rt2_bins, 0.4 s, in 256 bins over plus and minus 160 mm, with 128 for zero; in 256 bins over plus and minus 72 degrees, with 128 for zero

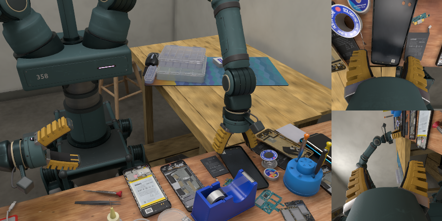R 581 -57 144, 0 100 0, 0 0 -100, 75. L 614 364 33, 16 -2 -99, -11 -99 0, 70. Camera 1128 -37 566, -78 29 -55, 35 94 0

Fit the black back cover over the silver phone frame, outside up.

0 128 128 128 128 128 128 39 129 128 113 128 128 128 53
